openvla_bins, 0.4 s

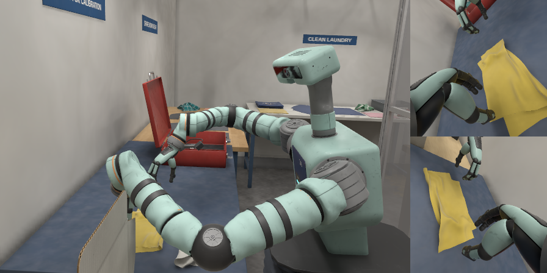R -137 146 1212, -3 97 23, -84 10 -53, 43, tips 13 11 104, 18 67 105, 3 68 105. L -210 224 1007, -3 97 24, 27 24 -93, 44, tips 13 -11 104, 18 -67 105, 3 -68 105. Base. Camera 528, 4 -97 -23

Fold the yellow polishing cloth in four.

128 128 128 128 128 128 138 128 128 128 128 128 128 128 128 128 118 139 138 126 172 138 139 128 128 128 128 128 128 128 128 128 128 128 128
